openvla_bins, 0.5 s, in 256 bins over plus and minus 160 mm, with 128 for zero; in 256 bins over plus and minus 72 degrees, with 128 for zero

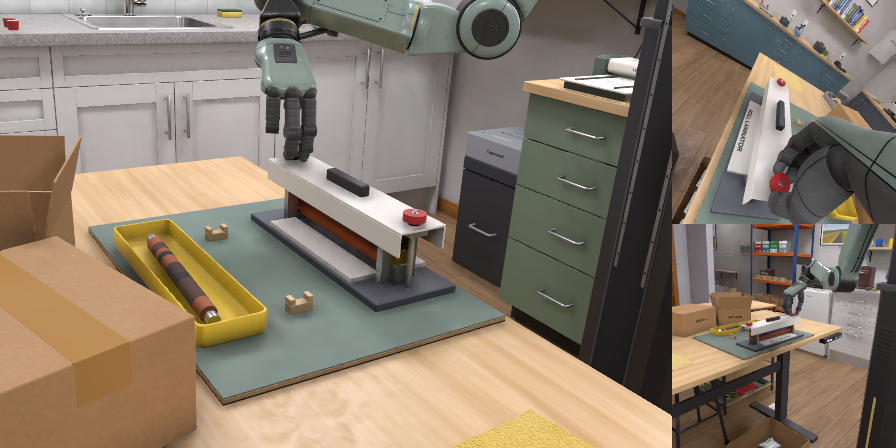R -65 -120 1123, -5 93 36, 20 36 -91, 21, tips 19 35 148, 31 75 149, 8 74 148, -13 49 75. Base. Camera 421, 5 -93 -36

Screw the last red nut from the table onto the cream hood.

128 128 128 123 200 156 12 128 129 128 128 127 128 128 127 128 128 129 125 128 128 128
